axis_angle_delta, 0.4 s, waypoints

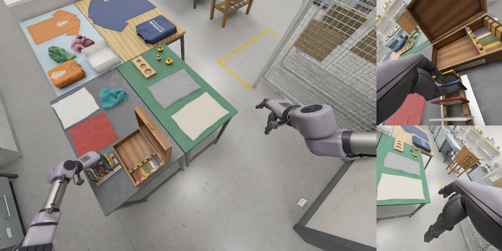R 482 -321 1237, 0 0 -100, 100 0 0, 96, tips 15 -12 123, 26 105 124, 5 106 125, -16 106 122, -40 102 103. L 388 497 905, 0 0 -100, -84 54 0, 7, tips 15 -31 124, 22 -62 126, 5 -43 74, -11 -40 66, -27 -37 59. Base. Camera 220 -2 1772, 41 -1 -91, -3 -100 0

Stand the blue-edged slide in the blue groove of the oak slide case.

right position: 0.0 0.0 0.0
left position: 0.0 0.0 -1.9; rotation: 0.08 -0.28 0.96 0.6; gripper: 0.7; thumb: 0.0 0.0 0.0; index: 0.0 0.0 0.0; middle: 0.0 0.0 0.0; ring: 0.0 0.0 0.1; little: 0.0 0.0 0.0
base: 0.0 0.0 0.0
